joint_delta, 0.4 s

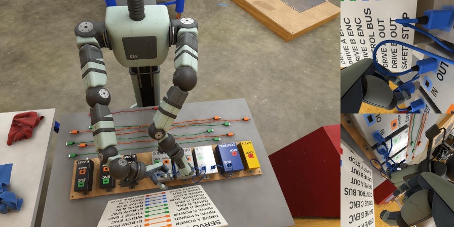R joints 82 -3 45 15 -33 -57 -156, 686 64 1041, 68 66 -31, -73 58 -36, 21, tips 13 16 104, 13 62 105, 5 36 62, -8 34 56. L joints 98 -8 35 60 66 16 -30, 631 182 941, 0 67 -75, -100 0 0, 4, tips 13 -27 104, 13 -49 106, 6 -38 53, -8 -36 47. Torso joints 815. Base. Camera 790 28 1778, -48 10 -87, 13 99 4

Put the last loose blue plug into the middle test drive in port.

R500500501500501499499499t500500500i500500500m500499500r500500500 L511513497557475525498496t500490497i502510497r500501500 B500500500
